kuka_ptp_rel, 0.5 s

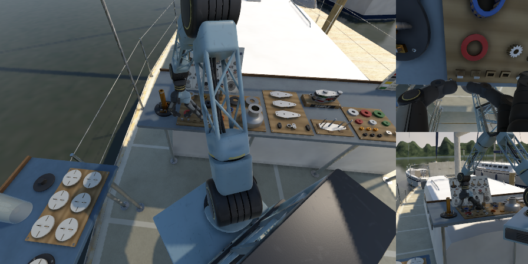R joints 21 35 7 107 -1 50 115, 620 -141 43, -19 12 -97, -64 -77 3, 17, tips 0 -21 158, 30 123 159, 0 19 160, -30 124 157. Torso joints 485. Base. Camera 2 161 770, 50 -34 -79, -56 -83 0

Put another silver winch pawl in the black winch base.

PTP_REL {A1 0.45, A2 1.84, A3 1.01, A4 -0.43, A5 -1.00, A6 -1.35, A7 1.06}
GRIP(16.9)
